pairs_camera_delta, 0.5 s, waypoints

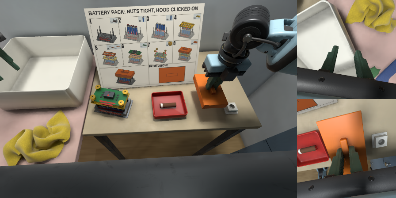R 221 -47 482, -1 53 85, 100 -5 4, 13. L -392 -78 378, 0 53 85, -57 70 -43, 36. Base. Head -3 58. Camera 1297, 0 -54 -84

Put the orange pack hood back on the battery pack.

R: position x=-86 y=-25 z=-20 rotation rx=+0.0 ry=-9.9 rz=-15.8 grip=-6 | L: position x=+1 y=+0 z=+0 rotation rx=+0.0 ry=+0.1 rz=+0.0 | base forward=-1 left=+0 turn_left=+0.0 | head pan=+0.0 tilt=-0.1
